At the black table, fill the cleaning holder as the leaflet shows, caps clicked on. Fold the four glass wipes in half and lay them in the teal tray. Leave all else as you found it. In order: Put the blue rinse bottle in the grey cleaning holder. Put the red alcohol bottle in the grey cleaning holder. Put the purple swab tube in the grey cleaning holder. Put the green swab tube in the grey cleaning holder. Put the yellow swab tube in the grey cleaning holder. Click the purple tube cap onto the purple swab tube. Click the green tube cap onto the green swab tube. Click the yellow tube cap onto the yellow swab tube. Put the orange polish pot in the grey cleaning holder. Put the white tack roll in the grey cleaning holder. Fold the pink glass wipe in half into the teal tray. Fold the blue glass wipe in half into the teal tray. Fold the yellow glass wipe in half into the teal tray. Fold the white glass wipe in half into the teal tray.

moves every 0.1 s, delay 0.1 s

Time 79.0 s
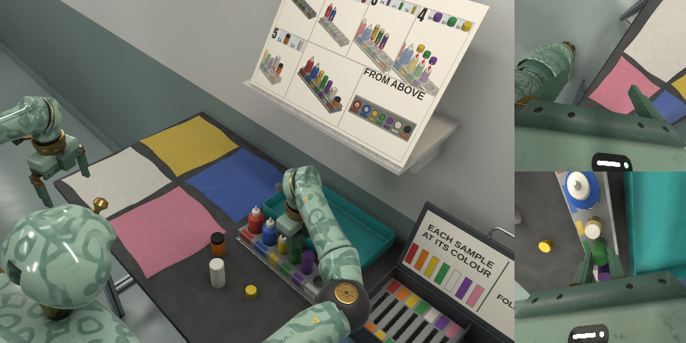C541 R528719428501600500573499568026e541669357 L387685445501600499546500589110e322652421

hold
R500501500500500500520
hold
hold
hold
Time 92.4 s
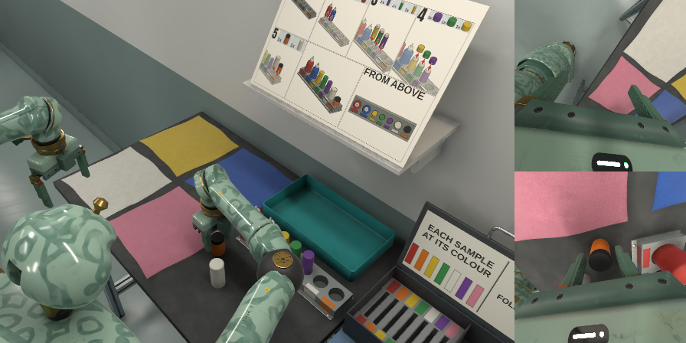C541 R477730441501600500573499568053e515678379 L387685445501600499546500589110e322652421

hold
R500499499500500500495
hold
R500499500500500500495
hold
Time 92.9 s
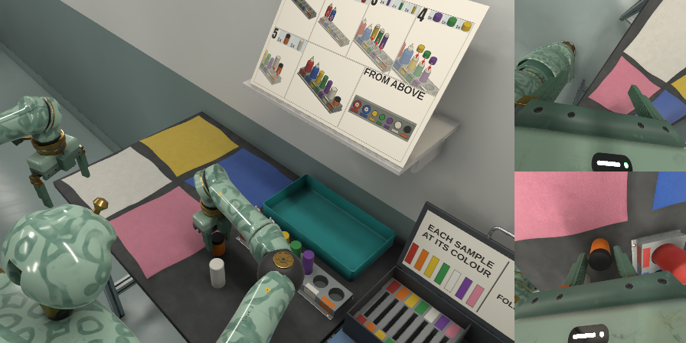C541 R477730441501600500573499568043e515677379 L387685445501600499546500589110e322652421

R499500499500500500495
hold
R500500500500500500495
R500499500
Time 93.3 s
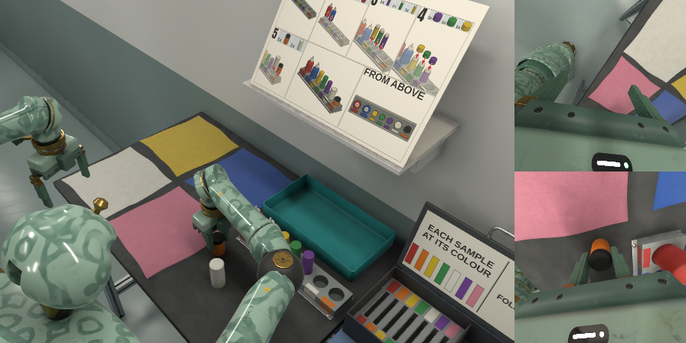C541 R477730441501600500573499568038e515678379 L387685445501600499546500589110e322652421

R500499499500500500495
hold
hold
hold
R500495500
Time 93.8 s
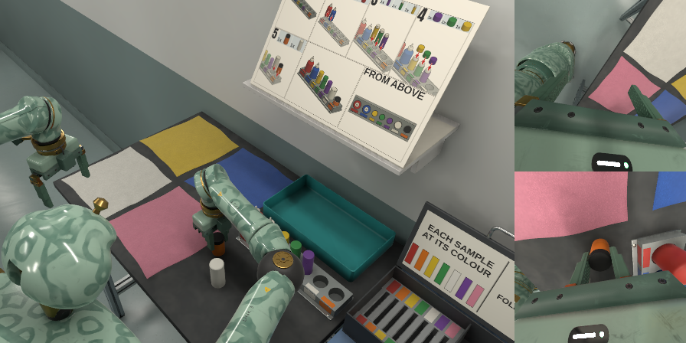C541 R477730441501600500573499568035e515677379 L387685445501600499546500589110e322652421

R501489501
R502479501
R505471500
R514472491
